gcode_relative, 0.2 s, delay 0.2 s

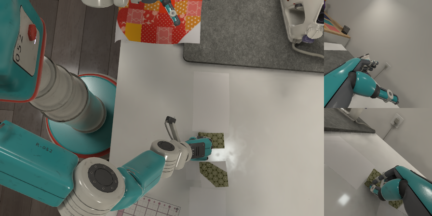R 418 -120 23, 6 31 -95, 100 3 8, 0, tips 11 26 81, 11 36 82, 4 29 43, -6 27 39, -14 27 35. L 362 65 330, 75 -65 6, -66 -75 7, 63, tips 10 8 81, 14 -69 82, 3 -70 83, -8 -70 80, -19 -69 68. Camera 333 -191 845, -2 17 -99, 100 7 0

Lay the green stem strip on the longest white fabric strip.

T1 G91 G1 X11.8 Y2.2 Z20.2 A0.0 B-7.8 C0.0 S0.0
